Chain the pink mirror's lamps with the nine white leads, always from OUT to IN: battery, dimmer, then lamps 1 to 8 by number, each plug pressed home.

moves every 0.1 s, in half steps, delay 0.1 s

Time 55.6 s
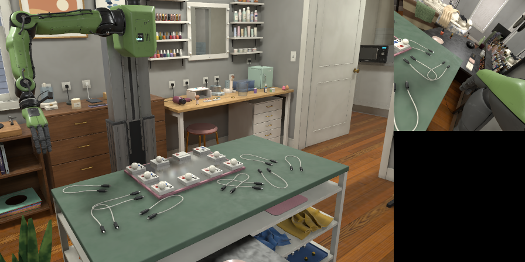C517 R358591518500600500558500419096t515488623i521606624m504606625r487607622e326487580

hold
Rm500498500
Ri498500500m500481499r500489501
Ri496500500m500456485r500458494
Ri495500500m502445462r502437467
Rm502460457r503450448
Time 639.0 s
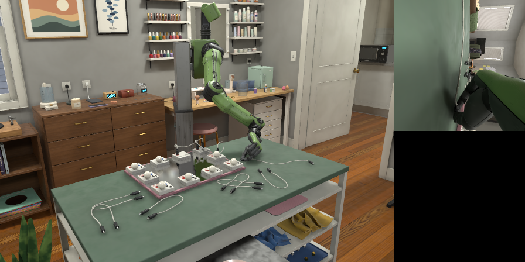C517 R552640596429557459544491411000t513538623i516559624m507544567r490541558e518570657

Rt506508498m500500497r500501498
hold
R497504500
R497496500498500501500
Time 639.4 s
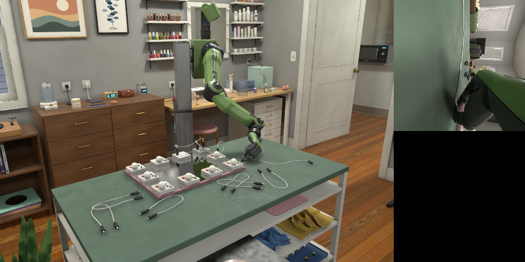C517 R552640596429557459545491411000t513538623i516560624m507544563r490543556e518570657

R498486501496500501500
R500476500494500502500
R500468500493500504500t502507498i501493498m500501499
R501470502493500504500t500503499i500497499m500501500
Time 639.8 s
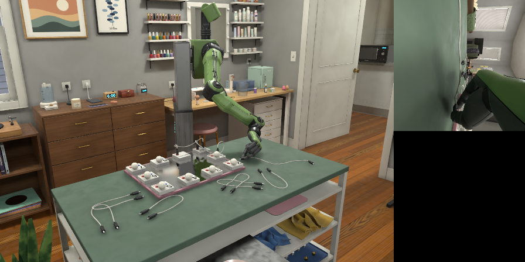C517 R552637596428555457545489411000t518537623i516559624m507544563r490543556e518569656

R500478503494500502500t499502500i500498500m500501501r500500501
Rm500500502r500500502
R499496498m500499502
Rt500504499i501496499m500499502
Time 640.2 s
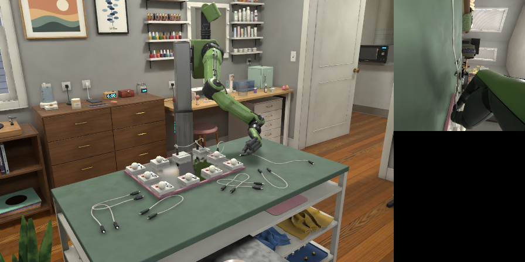C517 R552634596428552455545487412001t517536624i516560625m507545564r490543557e518566655

Ri501495499r500499501
R501498502
R504494499499502498500
R510486497497502497500
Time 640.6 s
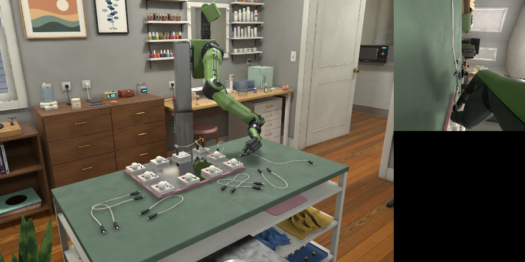C517 R552633596427552455545487412000t517536624i516559625m507544565r490542558e518566655

R519476495493502495500t499505499
R525468492492502494500
R531460490490502490500
R535452489488502489500
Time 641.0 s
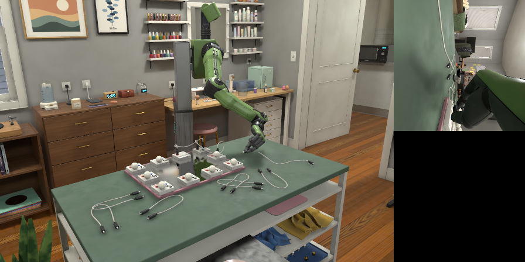C517 R556628595429553454543481412000t516537624i516559625m507544565r490542558e520565654

R543442486486504486500
R548434486483504483500
R554424484482504478500
R557418484481504477500
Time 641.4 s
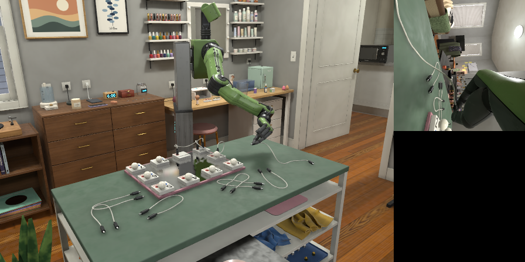C517 R565616592434556450538467413000t516537624i516559625m507544565r490542558e524560652

R558414483481502474500
R558412483481500474500
R558412483481500471500
R557414484483500470500
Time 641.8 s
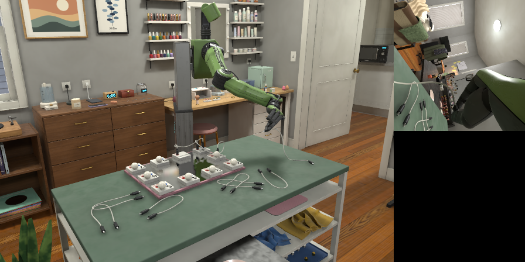C517 R578599587443560443529450418000t515537624i516559625m507544565r490542558e530553649

R556416482484498469500
R556416482484496469500
R556416482485494466500
R554418484486492465500
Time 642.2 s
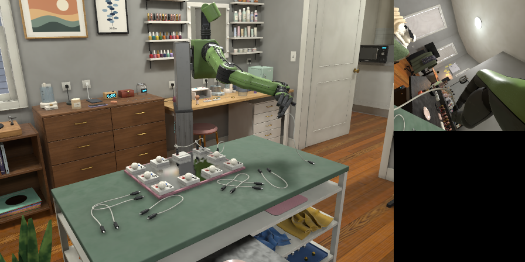C517 R590582583459564436517436425000t515537624i516559625m507544565r490542558e535546647

R551420483488490466500
R551420483488490466500
R548422483489488465500
R547426485492488465500
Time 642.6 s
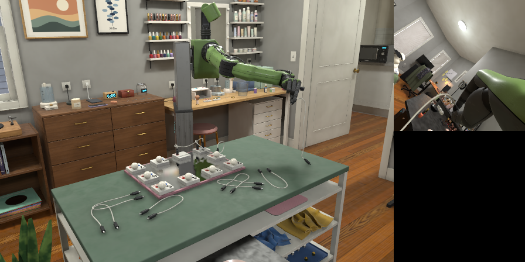C517 R602565579479566428505427432000t515537624i516559625m507544565r490542558e538538646

R540432485493490467500
R529436489493492467500
R521446491494496468500e504480499
R512452493494502468500
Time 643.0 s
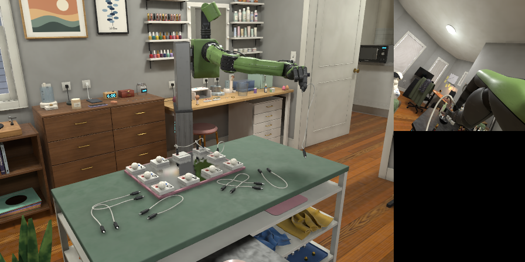C517 R610551576500565424491424435000t515537624i516559625m507544565r490542558e539532646

R499464493496506470500
R492466494495510473500
R482478497497514474500
R475484498498518473500
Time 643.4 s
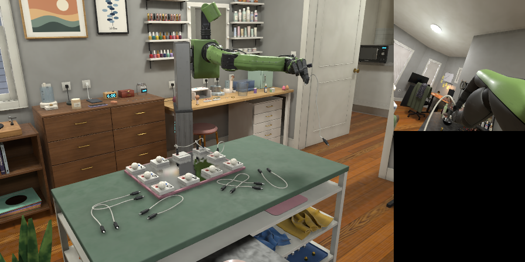C517 R610544575509562422472426439000t515537624i516559625m507544565r490542558e540530646

R469492500498522476500
R466498502499522480500
R467500504499522483500
R470500504500520484500t502505498i500494498
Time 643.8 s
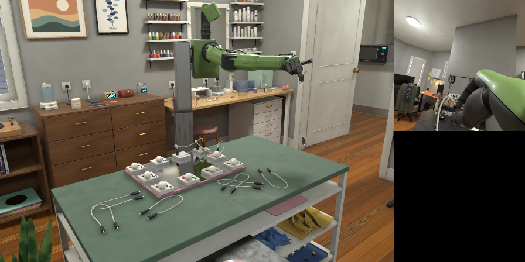C517 R604542575508559420452432445000t515537624i516559625m507544565r490542558e540531646

R475500505500516487500
R480500504500512490500
R484500503499510493500
R488500502499508496500
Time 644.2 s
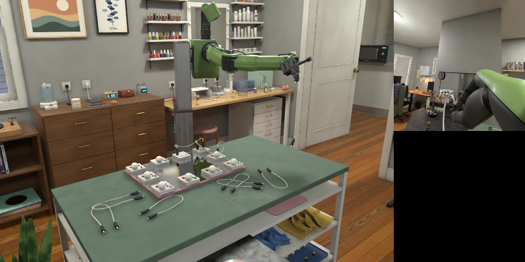C517 R599543575504558419441436451000t516536624i516559625m507544565r490542558e540532646

hold
hold
R498498501
hold
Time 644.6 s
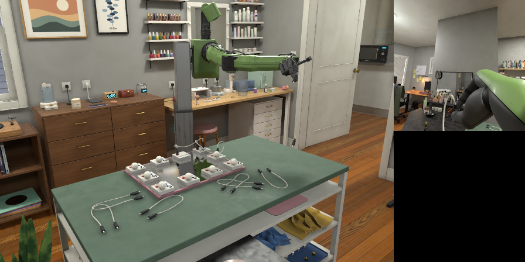C517 R598543575503558419439437453000t516536624i516559625m507544565r490542558e540532646

hold
hold
hold
hold
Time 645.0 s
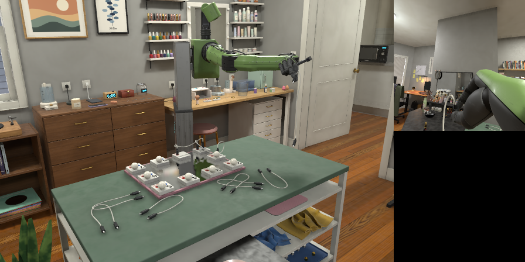C517 R598543575503558419439437453000t516536624i516559625m507544565r490542558e540532646

Rt500505499 B498500497
B491500487
B481501470
R493498498 B470502449
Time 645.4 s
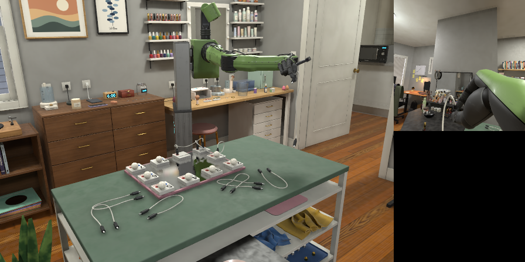C517 R595543575502558419438437453000t516536624i516559625m507544565r490542558e539532646

R486498496 B461503432
R486498496 B454504422
B451505417
B449505415
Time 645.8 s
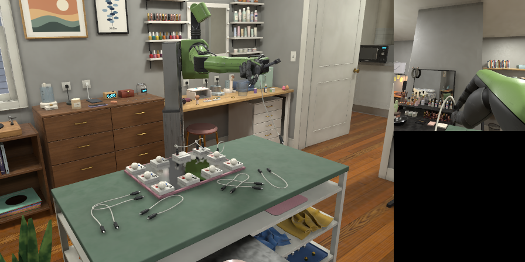C517 R543543560488558420431437465000t516536624i516559625m507544565r490542558e506532641

B451505421
B455505429
R503498503500500500500 B462504440
B471503456
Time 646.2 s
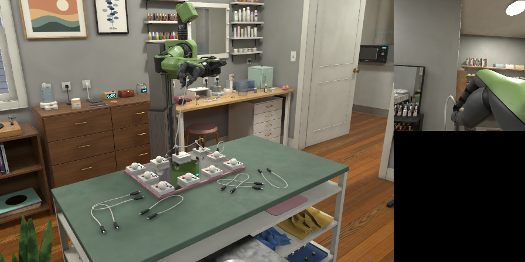C517 R478543555472558424425437480000t516536624i516559625m507544565r490542558e458532642

B482503474
R513500503
R513500503500500500500
hold
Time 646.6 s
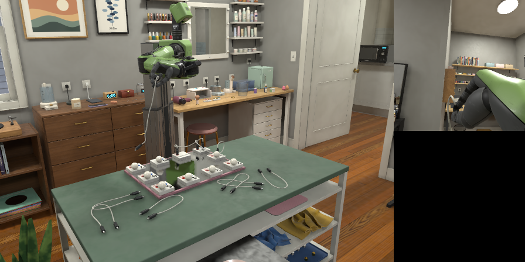C517 R458542557467558426424437485000t516536624i516559625m507544565r490542558e438532645

R503500500
hold
hold
hold
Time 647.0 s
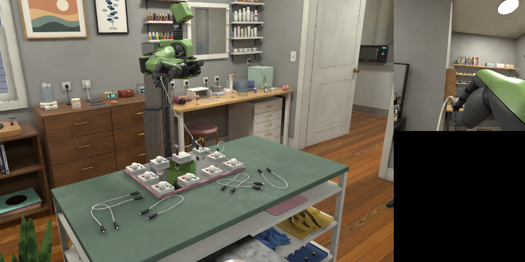C517 R460543557467558426424437484000t516536624i516559625m507544565r490542558e439532645

hold
B500500500
hold
hold
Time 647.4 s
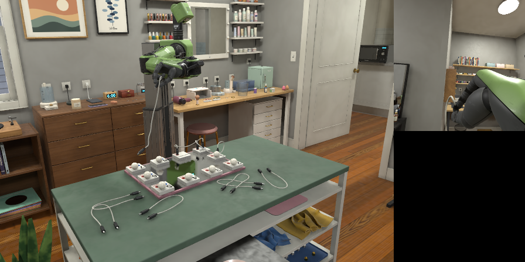C517 R460543557467558426424437484000t516536624i516559625m507544565r490542558e439532645

hold
hold
hold
hold
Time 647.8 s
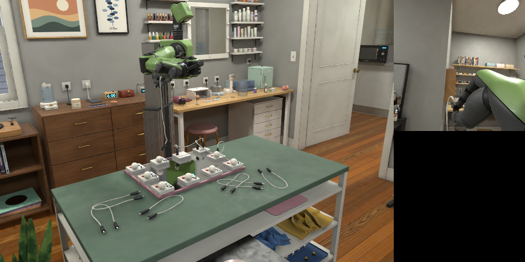C517 R460543557467558426424437484000t516536624i516559625m507544565r490542558e439532645

hold
hold
hold
hold
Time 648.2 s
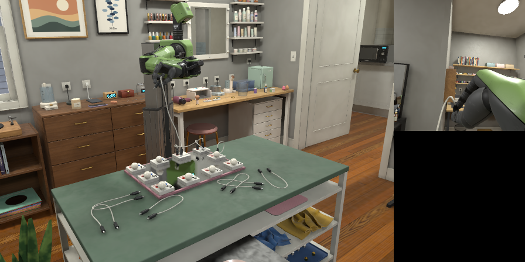C517 R460543557467558426424437484000t516536624i516559625m507544565r490542558e439532645

hold
hold
hold
hold
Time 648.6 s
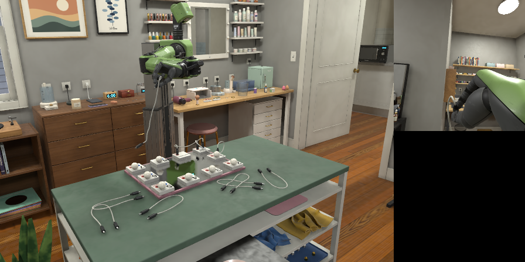C517 R460543557467558426424437484000t516536624i516559625m507544565r490542558e439532645

hold
hold
hold
Rt499505499
